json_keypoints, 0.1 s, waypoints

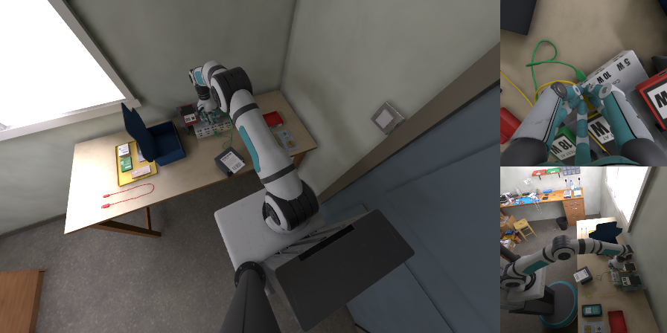R 708 56 956, -18 2 -98, 98 -13 -18, 14, tips 0 -14 147, 13 -4 146, 11 11 147, -11 10 147, -13 -4 147. Base. Camera 1 159 1692, 41 -21 -89, -44 -90 0
{"arm": {"points": [729.0, 53.6, 1074.0, 690.9, 58.6, 959.0, 724.2, 54.2, 952.9], "thumb": [0.0, -14.4, 146.8], "index": [12.8, -4.1, 146.3], "middle": [11.0, 11.1, 147.1], "ring": [-11.0, 10.4, 146.9], "little": [-13.2, -4.3, 146.7]}, "base": [0.0, 0.0, 0.000]}

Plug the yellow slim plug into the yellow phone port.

{"arm": {"points": [727.0, 54.5, 1074.2, 685.2, 60.0, 959.8, 726.5, 54.6, 952.3], "index": [13.2, -4.1, 146.5], "middle": [-25.0, 6.4, 127.3], "ring": [25.9, 5.5, 126.0], "little": [-13.8, -3.9, 146.5]}, "base": [0.1, 0.6, 0.000]}
